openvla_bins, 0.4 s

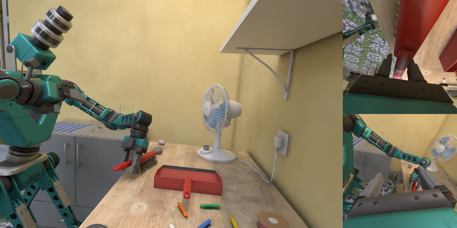R -339 -34 638, 25 15 96, 92 -33 -19, 94. L -171 215 759, -25 93 -27, 90 12 -43, 42. Camera 371, 6 -99 -14

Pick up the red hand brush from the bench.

128 128 128 128 128 128 255 129 129 131 171 134 107 114
